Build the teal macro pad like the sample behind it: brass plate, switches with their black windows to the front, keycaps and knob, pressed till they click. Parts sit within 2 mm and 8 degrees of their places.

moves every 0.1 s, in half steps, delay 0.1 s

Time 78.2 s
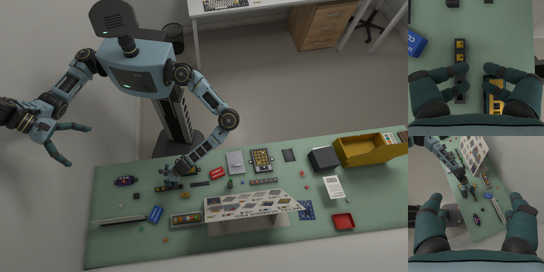C562 R377662331562576483470504405112t519434631i519566631m481566631r481434631e326678387 L421793333448585496491499600020t519518609i519482609m481482609r481518609e505710375

L440522456498498490500
L463528475
L484524489498500498500
L494514498
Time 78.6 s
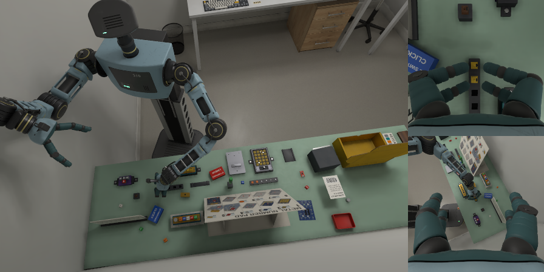C562 R377662332562576483470504405112t519434631i519566631m481566631r481434631e326678387 L413797327452587496491500600020t519518609i519482609m481482609r481518609e495714371

hold
hold
hold
L500508504
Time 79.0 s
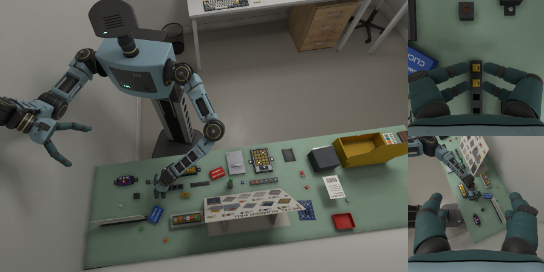C562 R377662332562576483470504405112t519434631i519566631m481566631r481434631e326678387 L413797327451587495491500600020t519518609i519482609m481482609r481518609e494714371

L500516504500498500500
L500524504
L500524504
L500520502
